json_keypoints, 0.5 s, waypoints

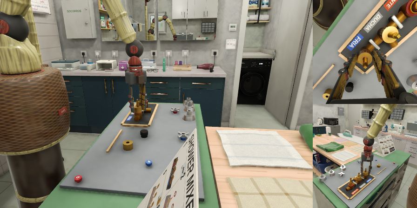R 545 96 965, 0 0 -100, 69 72 0, 46. Base. Camera 778 -817 1307, -14 93 -33, 99 14 -2
{"arm": {"points": [544.2, 96.1, 1085.0, 521.8, 72.5, 964.9, 567.3, 119.9, 965.1]}, "base": [0.0, 0.0, 0.000]}

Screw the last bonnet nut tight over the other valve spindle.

{"arm": {"points": [544.6, 95.7, 1116.0, 522.1, 72.0, 995.9, 567.7, 119.4, 996.1]}, "base": [0.2, -0.2, 0.001]}
